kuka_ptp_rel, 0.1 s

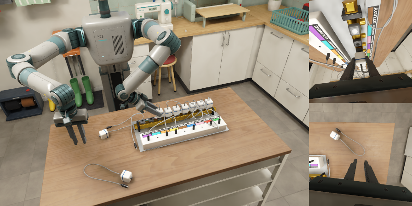R joints 97 32 -100 73 98 -87 -132, 732 -248 203, -1 0 -100, -14 -99 0, 29. L joints 101 6 -129 99 -85 96 -2, 546 174 108, 1 71 -71, -100 1 0, 39. Torso joints 771. Base. Camera 1502 -71 949, -77 18 -62, 27 96 -5

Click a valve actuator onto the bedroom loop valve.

R: PTP_REL {A1 -0.02, A2 -0.07, A3 -0.01, A4 -0.14, A5 0.01, A6 -0.01, A7 -0.06}
L: PTP_REL {A1 -0.44, A2 -0.07, A3 -0.19, A4 -0.28, A5 -0.31, A6 -0.20, A7 0.03}
L: GRIP(29.0)
